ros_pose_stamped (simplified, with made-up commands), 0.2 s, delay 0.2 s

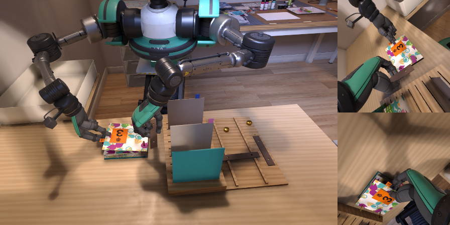R 514 -143 52, -17 83 -54, 1 -54 -84, 2, tips 15 38 125, 24 54 125, 7 56 126, -10 43 56, -22 41 51. L 539 36 111, -4 23 -97, -16 96 23, 17, tips 15 -31 124, 23 -63 125, 7 -63 125, -10 -42 56, -22 -42 51. Base. Camera 990 154 570, -76 -11 -64, -12 99 -3
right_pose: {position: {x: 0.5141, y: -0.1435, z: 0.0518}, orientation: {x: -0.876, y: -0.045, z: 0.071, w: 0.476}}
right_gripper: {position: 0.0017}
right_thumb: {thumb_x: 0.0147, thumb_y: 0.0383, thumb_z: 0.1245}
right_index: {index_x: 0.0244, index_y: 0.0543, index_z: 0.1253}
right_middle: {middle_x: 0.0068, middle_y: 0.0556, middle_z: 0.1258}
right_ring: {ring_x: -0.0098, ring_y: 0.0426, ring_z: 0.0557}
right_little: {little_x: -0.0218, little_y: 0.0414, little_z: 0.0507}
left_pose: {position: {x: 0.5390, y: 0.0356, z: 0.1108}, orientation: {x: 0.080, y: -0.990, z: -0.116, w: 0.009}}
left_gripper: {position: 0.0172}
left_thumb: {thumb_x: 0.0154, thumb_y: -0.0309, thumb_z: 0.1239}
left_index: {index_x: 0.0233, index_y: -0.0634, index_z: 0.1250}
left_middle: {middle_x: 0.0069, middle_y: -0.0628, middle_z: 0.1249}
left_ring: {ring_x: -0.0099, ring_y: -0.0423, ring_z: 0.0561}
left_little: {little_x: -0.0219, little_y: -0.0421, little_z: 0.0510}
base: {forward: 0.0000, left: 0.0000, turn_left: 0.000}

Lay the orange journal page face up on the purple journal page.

right_pose: {position: {x: 0.5153, y: -0.1537, z: 0.0531}, orientation: {x: -0.890, y: -0.044, z: 0.069, w: 0.449}}
right_gripper: {position: 0.0115}
right_thumb: {thumb_x: 0.0146, thumb_y: 0.0331, thumb_z: 0.1245}
right_index: {index_x: 0.0245, index_y: 0.0596, index_z: 0.1251}
right_middle: {middle_x: 0.0067, middle_y: 0.0597, middle_z: 0.1258}
right_ring: {ring_x: -0.0098, ring_y: 0.0411, ring_z: 0.0615}
right_little: {little_x: -0.0213, little_y: 0.0399, little_z: 0.0554}
left_pose: {position: {x: 0.5073, y: -0.0001, z: 0.1024}, orientation: {x: 0.063, y: -0.997, z: -0.034, w: 0.008}}
left_gripper: {position: 0.0027}
left_thumb: {thumb_x: 0.0161, thumb_y: -0.0439, thumb_z: 0.1197}
left_index: {index_x: 0.0225, index_y: -0.0570, index_z: 0.1233}
left_middle: {middle_x: 0.0063, middle_y: -0.0564, middle_z: 0.1223}
left_ring: {ring_x: -0.0100, ring_y: -0.0425, ring_z: 0.0560}
left_little: {little_x: -0.0215, little_y: -0.0421, little_z: 0.0509}
base: {forward: 0.0000, left: -0.0002, turn_left: 0.000}
